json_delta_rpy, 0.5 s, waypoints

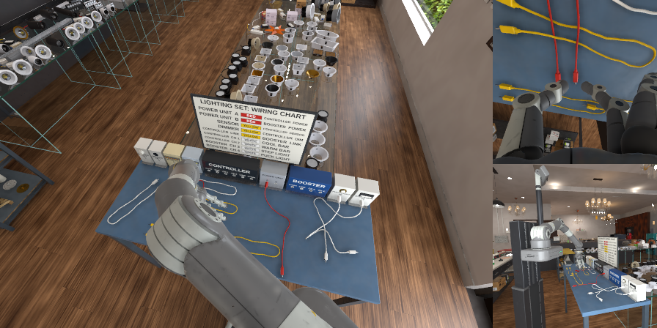R 92 652 72, -5 -1 -100, 71 -71 -3, 23, tips 0 -24 176, 30 121 160, 0 22 178, -30 125 156. Base. Head 48 54. Camera -12 212 968, 39 44 -81, 75 -67 0

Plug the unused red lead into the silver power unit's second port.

{"arm": {"position": {"x": 2.0, "y": 1.5, "z": -50.2}, "rotation": {"roll": -0.1, "pitch": 0.0, "yaw": 1.8}, "thumb": {"thumb_x": 0.0, "thumb_y": -0.4, "thumb_z": -0.1}, "index": {"index_x": 0.0, "index_y": 4.6, "index_z": -4.5}, "middle": {"middle_x": 0.0, "middle_y": -0.1, "middle_z": 0.0}, "ring": {"ring_x": 0.0, "ring_y": -0.1, "ring_z": 0.1}}}
